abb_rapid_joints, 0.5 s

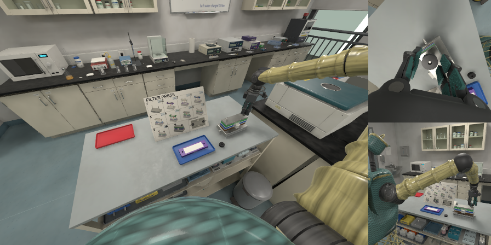R joints 147 55 7 96 -60 -59 -39, 685 -601 150, -1 0 -100, -76 65 0, 46. Torso joints 684. Base. Head -14 44. Camera 130 -21 686, 70 -17 -70, -24 -97 0
MoveAbsJ [146.6,55.0,6.8,96.2,-60.3,-59.4,-39.2], vmax, fine, tool0;
g_MoveTo 45.9;
Set_torso [684.0];
Set_base [0.0,0.0,0.0];
Set_head [-13.8,44.0];

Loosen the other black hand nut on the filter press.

MoveAbsJ [147.3,45.7,-2.9,96.4,-47.9,-50.7,17.6], vmax, fine, tool0;
Set_torso [684.9];
